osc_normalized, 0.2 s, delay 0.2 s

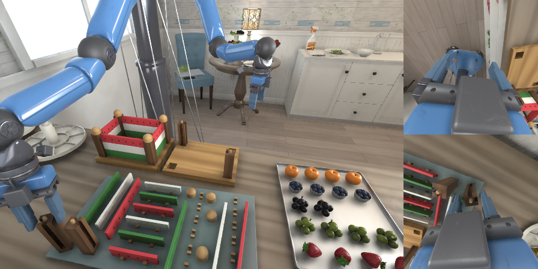R 328 -793 131, 16 -12 -98, -60 -80 0, 46. L 532 -15 165, 0 0 -100, 0 -100 0, 94. Base. Camera 768 -806 539, -46 68 -57, 83 55 -1

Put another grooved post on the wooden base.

[0.000, 0.000, 0.000, 0.000, 0.000, 0.000, 0.02, 0.000, 0.000, 0.000, 0.000, 0.000, 0.000, -1.00, 0.000, 0.000, 0.000]
